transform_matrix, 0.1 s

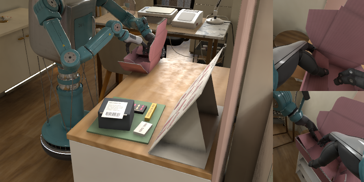R 474 -4 892, -8 36 -93, 90 43 8, 70, tips 15 4 124, 21 89 125, 4 90 125. L 561 71 869, 20 -82 -54, -85 -42 32, 69, tips 17 -6 125, 21 -89 126, 4 -92 125. Base. Camera 1072 -1476 1486, -33 82 -47, 93 38 1
right matrix: -0.428 0.900 -0.084 0.474 0.829 0.428 0.360 -0.004 0.360 0.085 -0.929 0.892; gripper: 0.070; thumb: 0.015 0.004 0.124; index: 0.021 0.089 0.125; middle: 0.004 0.090 0.125
left matrix: 0.493 -0.847 0.200 0.561 -0.393 -0.421 -0.818 0.071 0.777 0.325 -0.540 0.869; gripper: 0.069; thumb: 0.017 -0.006 0.125; index: 0.021 -0.089 0.126; middle: 0.004 -0.092 0.125
base: 0.000 0.000 0.000

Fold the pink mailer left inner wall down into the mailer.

right matrix: -0.433 0.896 -0.092 0.474 0.820 0.435 0.372 0.017 0.374 0.086 -0.924 0.889; thumb: 0.015 0.005 0.125; index: 0.021 0.090 0.125
left matrix: 0.493 -0.847 0.199 0.561 -0.393 -0.421 -0.818 0.072 0.777 0.324 -0.540 0.868; gripper: 0.066; thumb: 0.015 -0.008 0.125; index: 0.021 -0.088 0.125; middle: 0.004 -0.090 0.125
